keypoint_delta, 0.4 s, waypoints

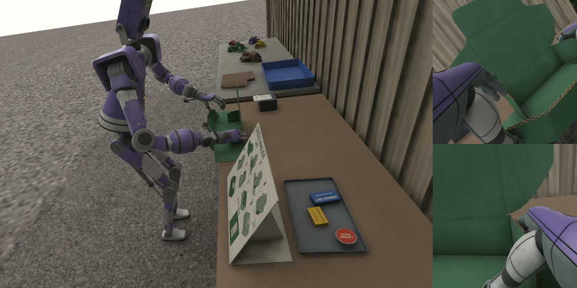R 17 727 1205, 32 67 67, 94 -29 -15, 96, tips 25 -14 123, 20 97 126, 4 106 125, -13 107 122. L -81 673 1457, 48 85 -23, -77 53 37, 72, tips 16 -2 124, 21 -89 126, 4 -89 125, -12 -90 122. Base. Camera 1532, -7 53 84, 99 13 0

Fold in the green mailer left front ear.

R494514505516505490495501498t466507497i503497501m501500500r500500500 L527484444496499499491508501t499496500i500500500m500500500r500500500 B500500500
